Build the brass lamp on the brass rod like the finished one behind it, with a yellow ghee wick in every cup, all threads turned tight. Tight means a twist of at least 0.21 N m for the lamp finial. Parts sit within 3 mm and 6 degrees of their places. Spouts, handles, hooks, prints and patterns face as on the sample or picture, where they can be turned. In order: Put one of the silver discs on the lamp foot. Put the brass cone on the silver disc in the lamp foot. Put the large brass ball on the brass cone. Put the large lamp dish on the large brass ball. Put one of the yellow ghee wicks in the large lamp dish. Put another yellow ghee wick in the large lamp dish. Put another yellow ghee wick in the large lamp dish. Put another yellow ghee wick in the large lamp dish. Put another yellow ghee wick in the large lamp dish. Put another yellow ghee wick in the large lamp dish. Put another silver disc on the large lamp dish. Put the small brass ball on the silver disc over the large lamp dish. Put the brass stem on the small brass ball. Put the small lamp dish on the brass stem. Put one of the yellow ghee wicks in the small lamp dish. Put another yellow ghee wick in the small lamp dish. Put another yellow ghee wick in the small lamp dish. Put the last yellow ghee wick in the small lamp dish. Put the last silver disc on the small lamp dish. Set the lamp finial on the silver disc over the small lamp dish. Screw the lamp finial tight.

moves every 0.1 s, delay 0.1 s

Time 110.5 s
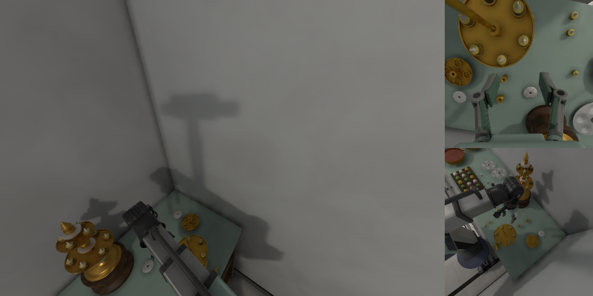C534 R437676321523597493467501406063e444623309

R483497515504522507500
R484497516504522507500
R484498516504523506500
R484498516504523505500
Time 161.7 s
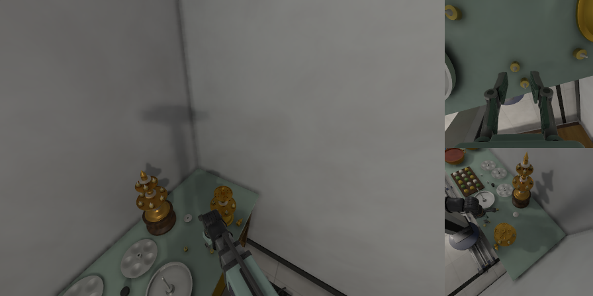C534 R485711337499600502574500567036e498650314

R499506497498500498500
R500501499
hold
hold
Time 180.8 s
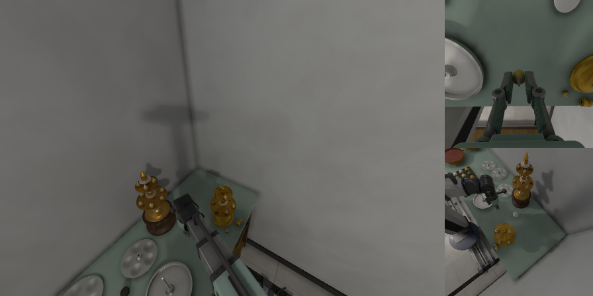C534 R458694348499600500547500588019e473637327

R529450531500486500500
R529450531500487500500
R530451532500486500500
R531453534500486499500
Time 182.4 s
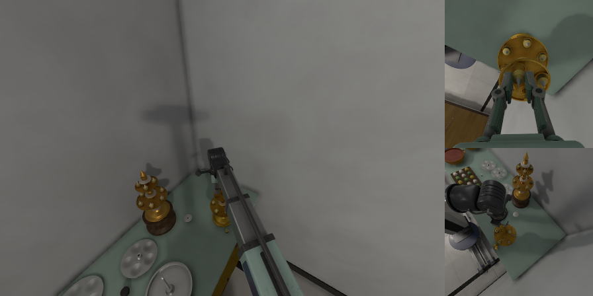C534 R492660384500600500497500600019e500607361

R499508499
R499512499
R500512500
R500511500
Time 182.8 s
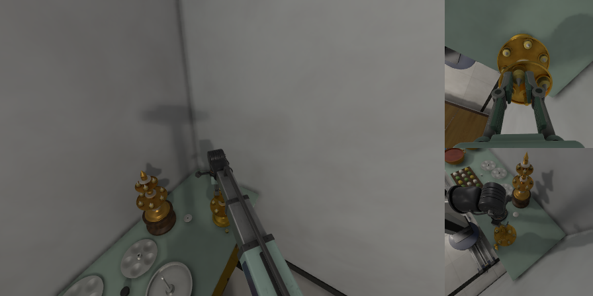C534 R491663384500600500497500600019e500609361

R500509500
R500506500
hold
R500501500
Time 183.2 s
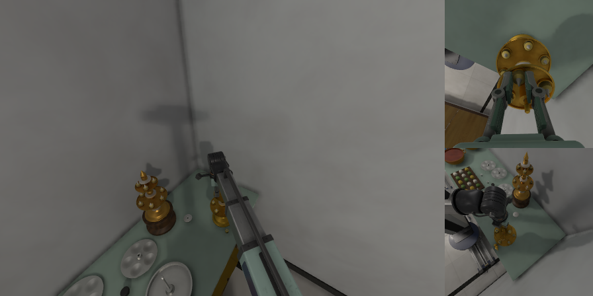C534 R491666384500600500497500600019e500612360

hold
hold
R500500500500500500511
hold
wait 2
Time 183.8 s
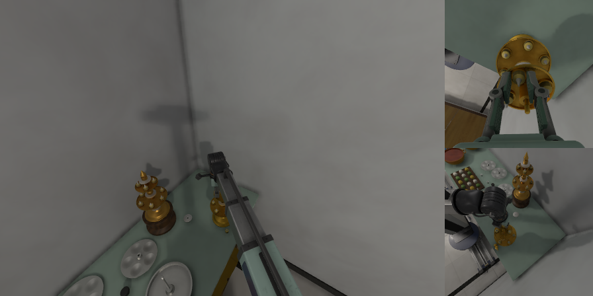C534 R491666384500600500497500600030e500612360

R500495500
R500486500
R499476495500501501500
R496467487500502502500
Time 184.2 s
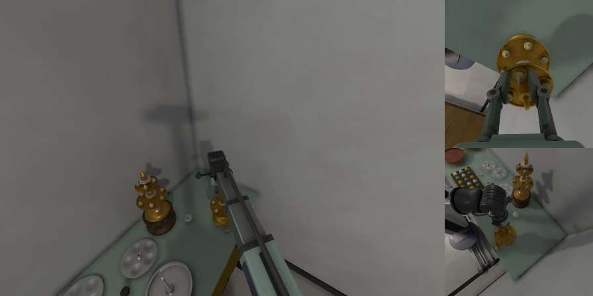C534 R491663383500600500497500600030e500611360

R492470472500503506500
R488481455500505510500
R486495442500507513500
R485503437501508516500
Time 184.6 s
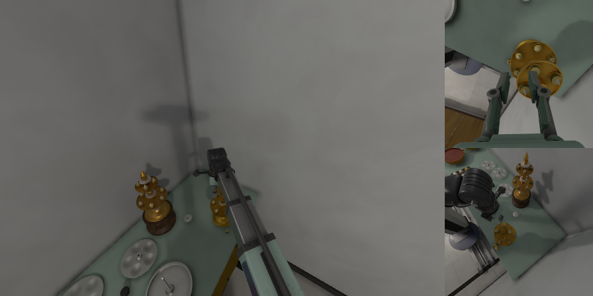C534 R488654370489599500503500600030e502603347

R487512440501509518500
R492520447502510519500
R500530459502510520500
R507540472503510520500
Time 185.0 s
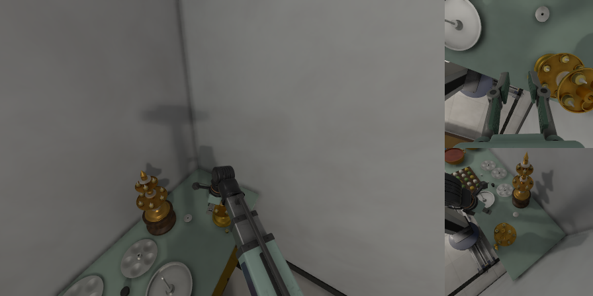C534 R485660354468595505513500599030e512611328

R515548487503510520500
R521553501504510519500
R525555512504509517500
R527556519505509515500
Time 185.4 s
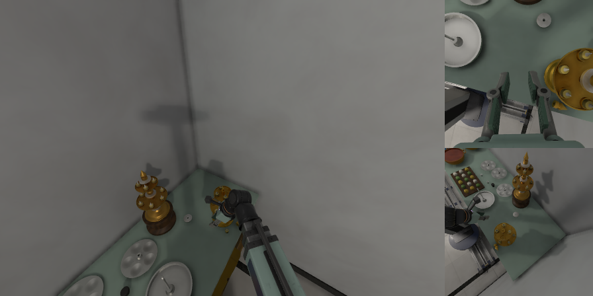C534 R491678352448584513525500597030e527630320

R527556522505508514500
R527555523505508513500
R527553523505508512500
R526551522505507511500
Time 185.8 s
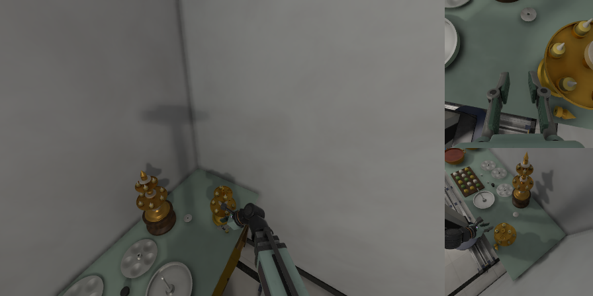C534 R500698357436573524535500594030e539651319

R522544518504506510500
R517533513503505507500
R510521508502503504500
R505510504
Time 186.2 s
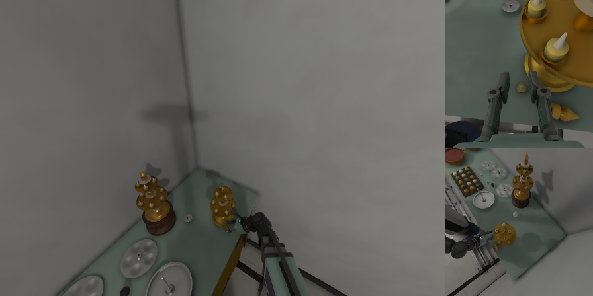C534 R506710362431565531540500591030e546664321

hold
hold
hold
R500507499
R500513498
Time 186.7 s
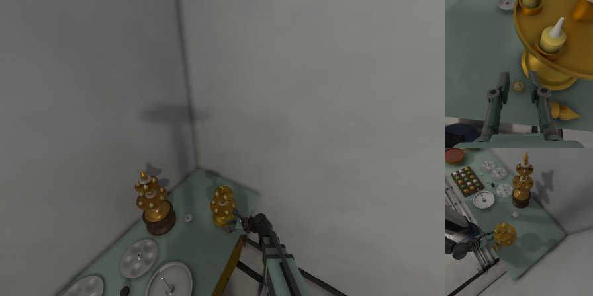C534 R507712363430565531541500591030e547667321

R500520498
R500521499
R500520500
R500516500
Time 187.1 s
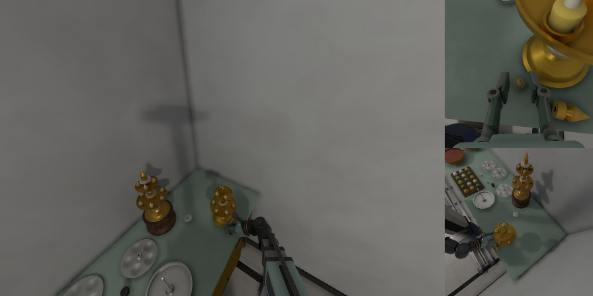C534 R507719362430564532541500591030e547673321

hold
R500504500
R500501500
hold
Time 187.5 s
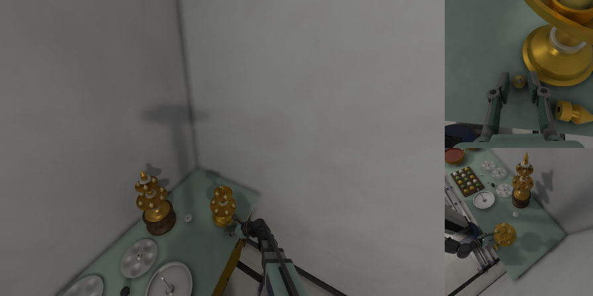C534 R507722362430565531541500591030e547675321

hold
R500500500500500500487
hold
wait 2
R500500500500500500496
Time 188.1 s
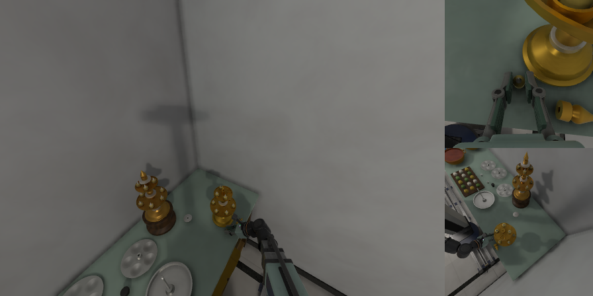C534 R507722362430565531541500591019e547675321

hold
R500495500
R500486500
R502472500
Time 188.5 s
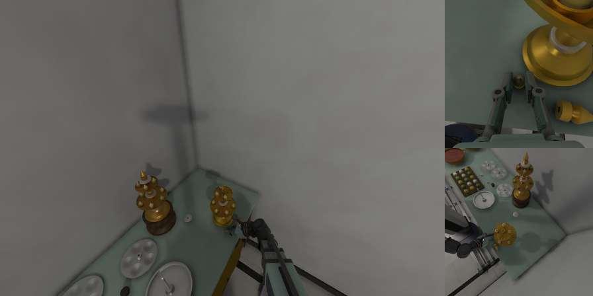C534 R507721362430565531541500591019e547673321

R506459499
R514449498500500501500
R525445497
R534445497
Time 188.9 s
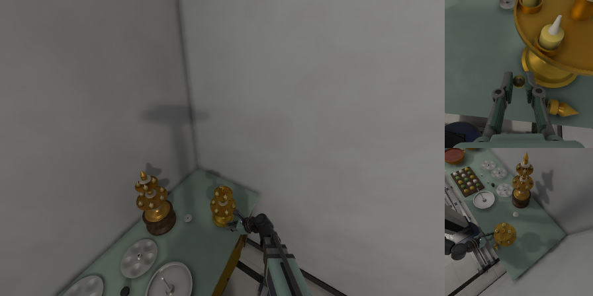C534 R509709362430565531541500591019e549664320

R539445496
R540445496
R539445497
R535444501500498500500
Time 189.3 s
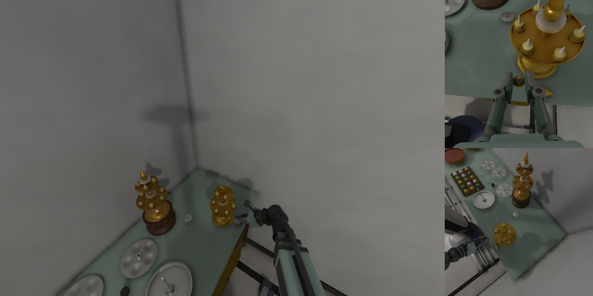C534 R524687360430564531541500591019e561644318

R529442508500496500500
R516444520500492500500
R498451533500489500500
R479464543500486501500
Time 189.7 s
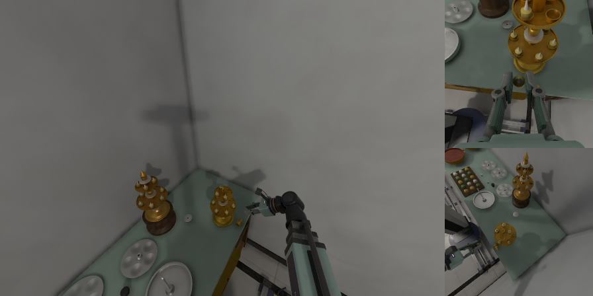C534 R533666368429565526535500594019e568628330

R464477547500484501500
R457488547500484501500
R455495545500486501500
R461499538500489500500
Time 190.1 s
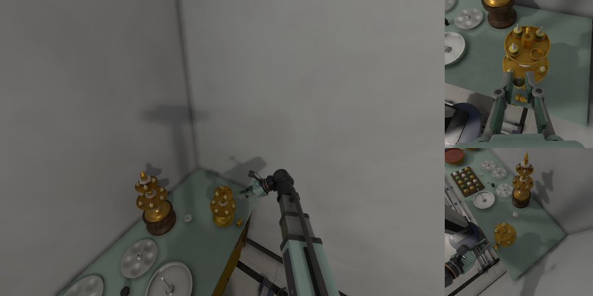C534 R522659378425565515520500598019e562624345

R470500528500491500500
R481500517
hold
hold
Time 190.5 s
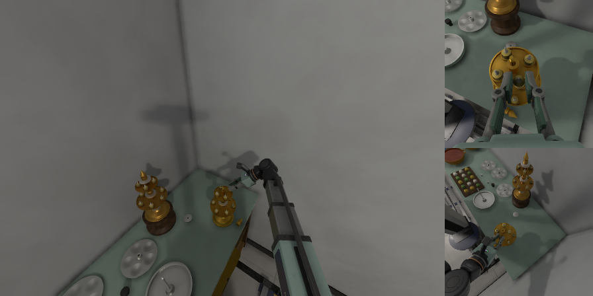C534 R511659389424565506508501600019e553623361

hold
hold
R501505501
R501509501
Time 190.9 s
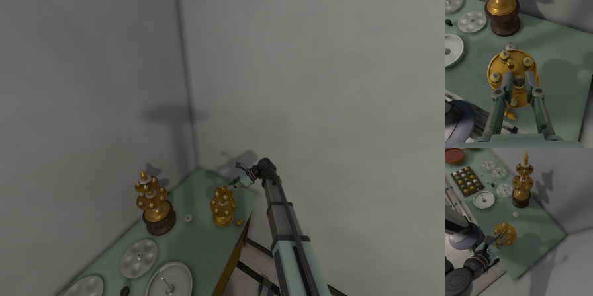C534 R510659390424564506508500600019e552624361

R501512501
R500512500
R500511500
R500510500
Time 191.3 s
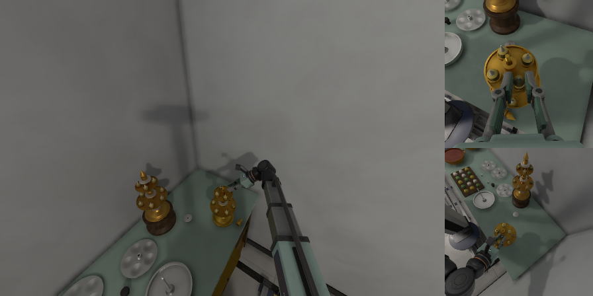C534 R510663390424564506508500600019e553627362

R500506500500499500500
R500503500
hold
hold
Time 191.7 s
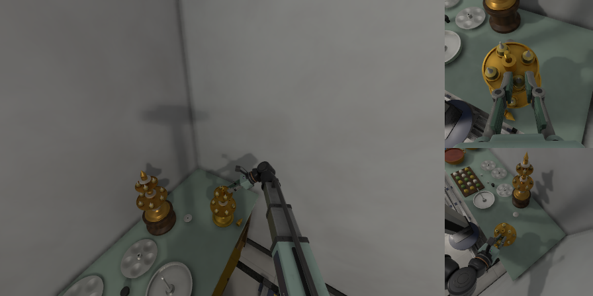C534 R510665390424564505507500600019e553629362

R500500500500500500540
R500500500500500500540
R500500500500500500540
R500500500500500500540
R500500500500500500532
hold
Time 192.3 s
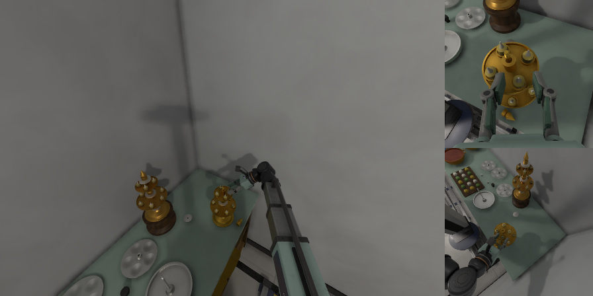C534 R510665390424564505507500600056e553629362

hold
hold
R502496500
R504488499
R504477499500501500500
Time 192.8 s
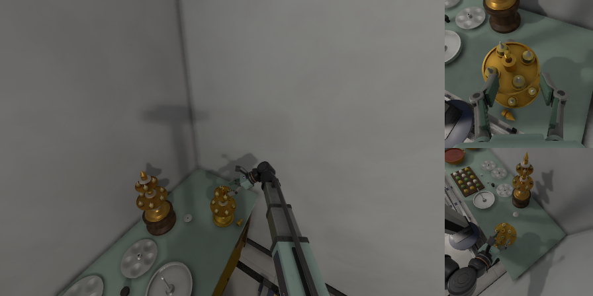C534 R510665390424564505507500600064e553629362

R500467498500503500500
R486468497500506500500
R465480496500509500500
R448492495500512500500
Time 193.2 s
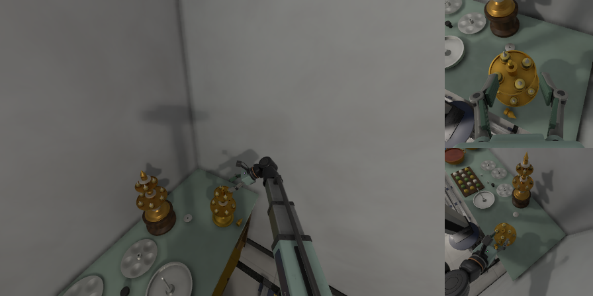C534 R510655389424564508510500599064e552620360

R439499495500514500500
R437501494500515501500
R437504494501515501500
R438510494501515500500
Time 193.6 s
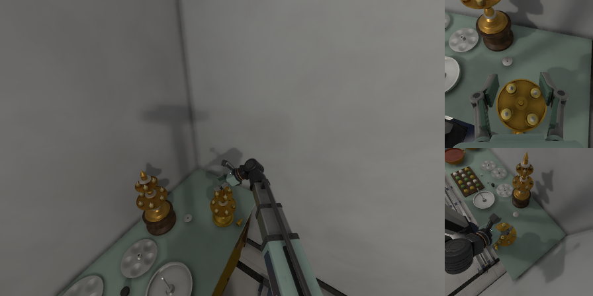C534 R488653387427565521528501596064e530619349

R440516495500515500500
R444524495500514500500
R449533495500512500500
R455541496501511500500
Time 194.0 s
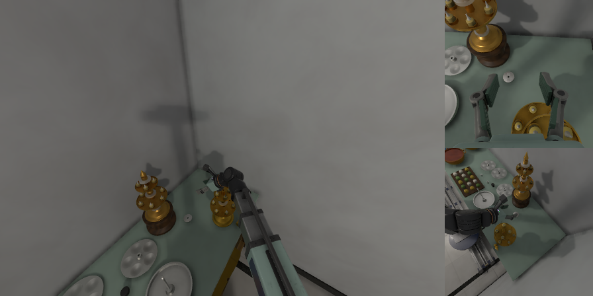C534 R469658389431565532542500591064e515623347

R461548496500509500500
R468553497500508501500
R475557497500506500500
R480560498500505500500
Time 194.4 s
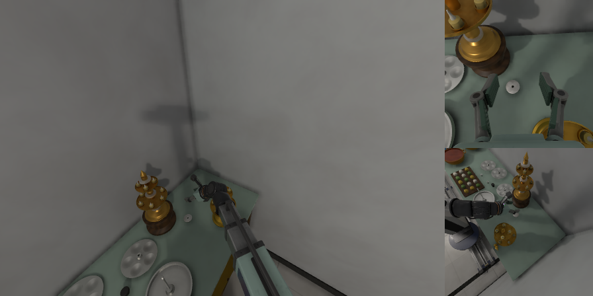C534 R453676387435564541553500585064e499640341

R483561498500504500500
R485560498500503500500
R487556498500503500500
R489547499
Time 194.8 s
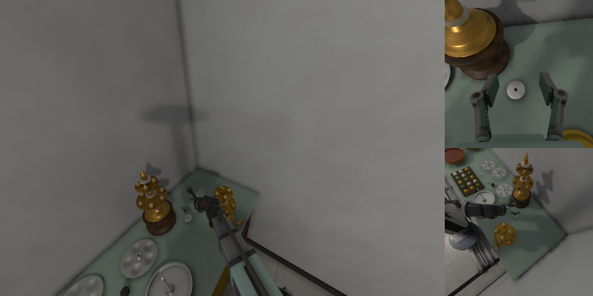C534 R448695384437564544558500582064e494655336

R492536499500502499500
R495522499
R498511499
hold
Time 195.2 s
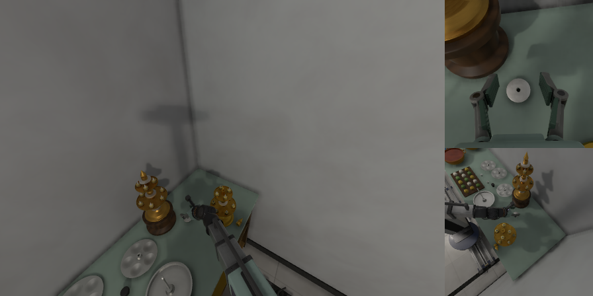C534 R444710383439564546560500580064e490667336

hold
hold
R500509500
R500519499
R500528499
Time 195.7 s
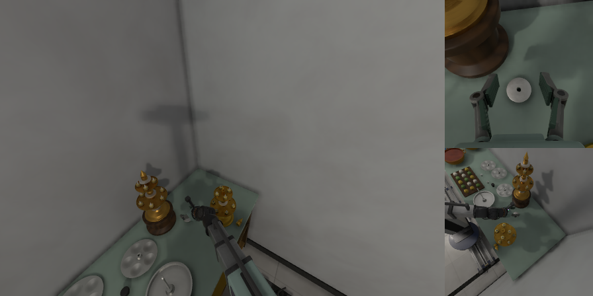C534 R444712383439564546560500580064e490669336

R500530499
R501527499
R501522499
hold
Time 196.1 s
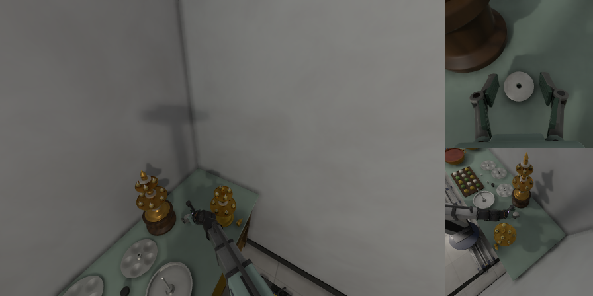C534 R444721383439564546560500580064e490676336

R500506500
hold
hold
hold
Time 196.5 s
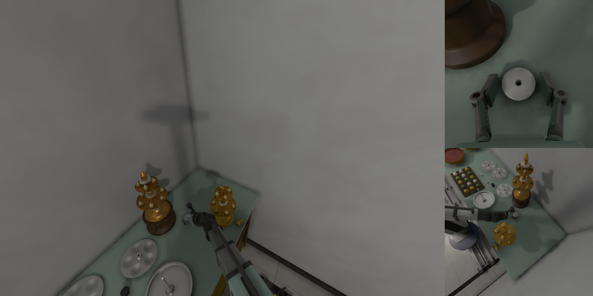C534 R444724383439564546560500580064e490679336

R500500500500500500478
hold
hold
hold
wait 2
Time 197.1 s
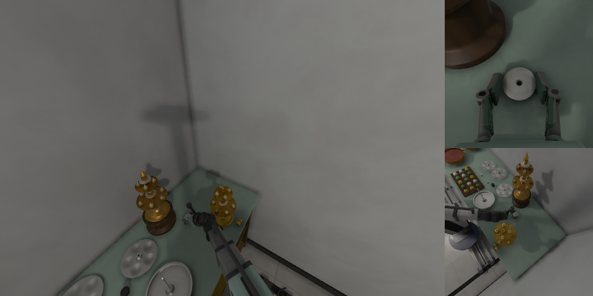C534 R444724383439564546560500580052e490679336

R500498500
R500491500
R500481500
R502467500
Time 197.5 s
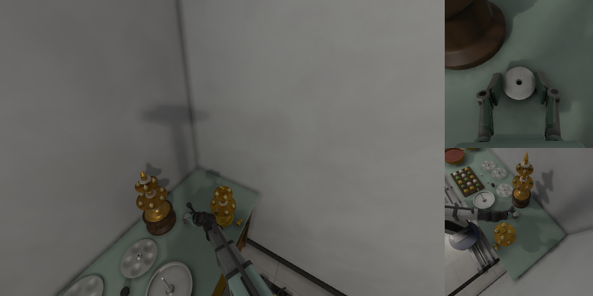C534 R444723383439565546560500580052e490678336

R505455500
R511445500
R517441500500499501500
R521440501
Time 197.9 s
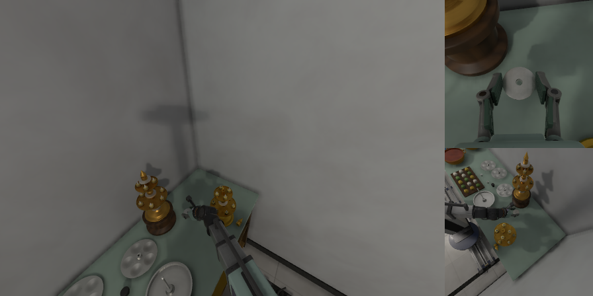C534 R447704383439565546560500580052e493661335

R523440502
R523440502500499500500
R523440502
R523440502501498500500
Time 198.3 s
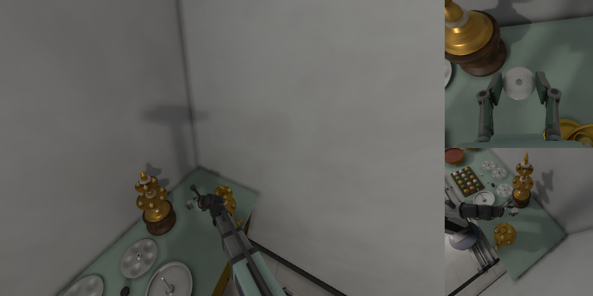C534 R455685383438565545559500581052e499648335

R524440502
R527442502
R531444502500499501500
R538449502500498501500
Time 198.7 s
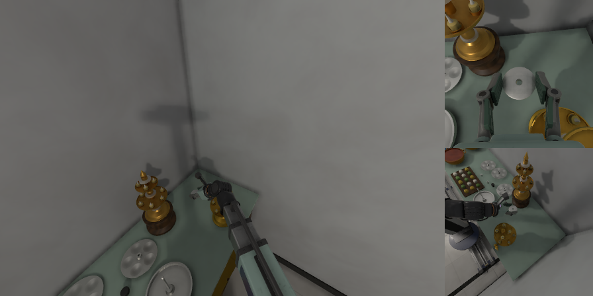C534 R464664384438565544557500582052e507630335

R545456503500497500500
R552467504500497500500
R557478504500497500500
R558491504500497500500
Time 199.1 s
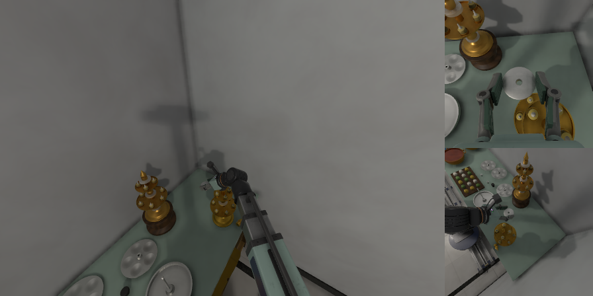C534 R483649385436565541554500584051e524616338

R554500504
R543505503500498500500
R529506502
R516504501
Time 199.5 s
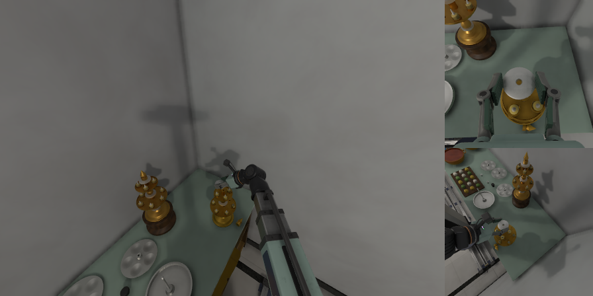C534 R499650386434564540552500585051e538616339

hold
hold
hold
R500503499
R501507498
